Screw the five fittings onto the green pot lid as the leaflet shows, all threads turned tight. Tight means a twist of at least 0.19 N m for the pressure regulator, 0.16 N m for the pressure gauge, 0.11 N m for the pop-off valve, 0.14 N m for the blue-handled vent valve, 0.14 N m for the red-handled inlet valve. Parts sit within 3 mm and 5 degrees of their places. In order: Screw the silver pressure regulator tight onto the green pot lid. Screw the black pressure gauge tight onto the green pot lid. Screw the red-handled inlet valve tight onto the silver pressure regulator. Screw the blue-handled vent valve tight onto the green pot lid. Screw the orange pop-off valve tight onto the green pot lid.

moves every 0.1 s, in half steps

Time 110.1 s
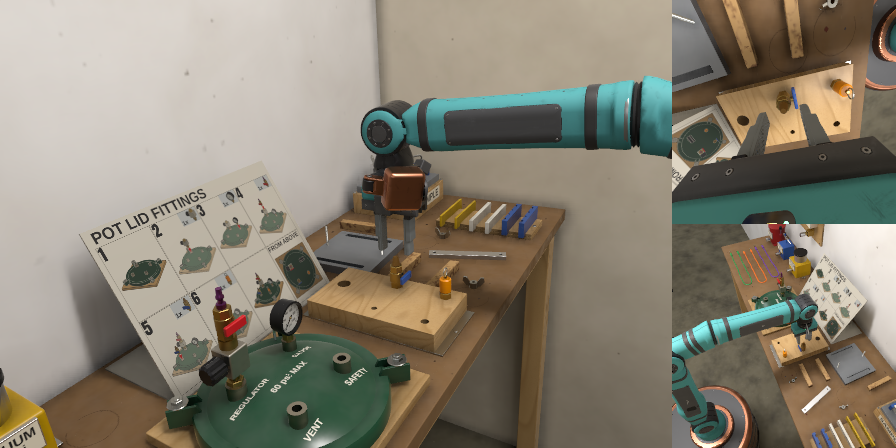C522 R516609478500600500584500446044

R502526499
R500550500
R500558500
R503542501
R504522499
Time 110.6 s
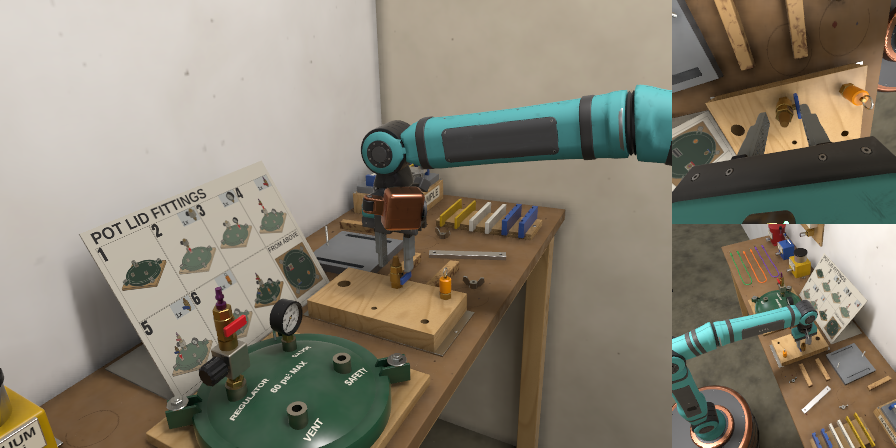C522 R516618478500600500584500446044

hold
hold
R502496499500498500460
R502496499500498500460
R502496499500500500462
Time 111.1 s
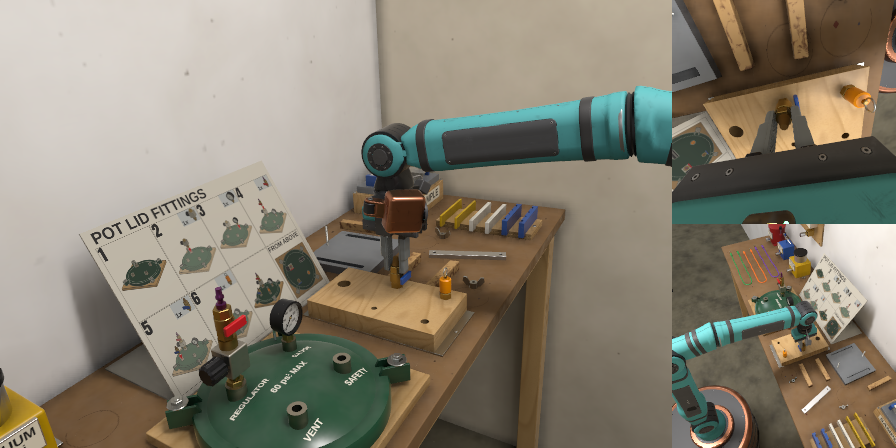C522 R516619478500600500584500446021

hold
hold
hold
R503488501
R502474499
R498452489
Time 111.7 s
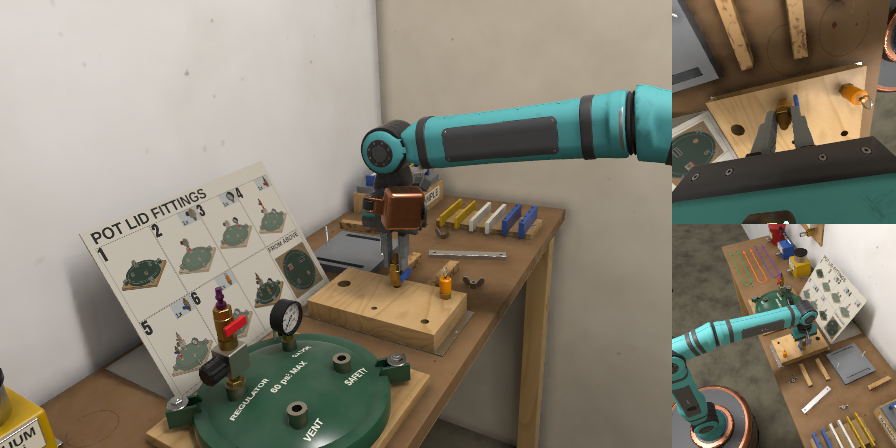C522 R516616478500600500584500446021

R493436474
R477436443
R465448413
R454462391
R452468383
